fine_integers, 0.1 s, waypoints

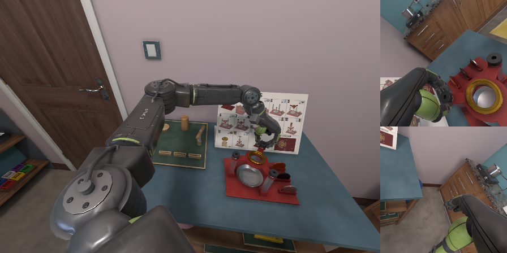R 423 -295 251, 0 0 -100, 100 0 0, 96, tips 15 -12 123, 21 106 124, 4 106 125, -13 107 122, -28 104 102. L 576 206 154, 1 1 -100, -61 79 0, 18, tips 15 -31 124, 24 -65 126, 6 -64 125, -10 -42 56, -22 -42 51. Base. Head 51 38. Camera 79 67 574, 50 61 -62, 77 -63 0
42324,-29547,25134,-22203,-22197,8,9600,1496,-1205,12306,2111,10565,12424,395,10633,12532,-1254,10669,12162,-2815,10436,10223,57569,20595,15427,-10113,29604,47,1835,1475,-3126,12382,2400,-6497,12570,640,-6427,12507,-1050,-4218,5631,-2206,-4231,5119,0,0,0,8864,6647

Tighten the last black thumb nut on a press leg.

42303,-29635,25102,-22211,-22204,0,9600,1492,-1200,12307,2112,10562,12425,393,10631,12533,-1256,10666,12164,-2816,10434,10224,57493,20603,15359,1500,31394,69,351,1577,-4553,11962,2256,-5453,12294,633,-5596,12201,-977,-4153,5710,-2138,-4143,5175,-8,20,6,8793,6649
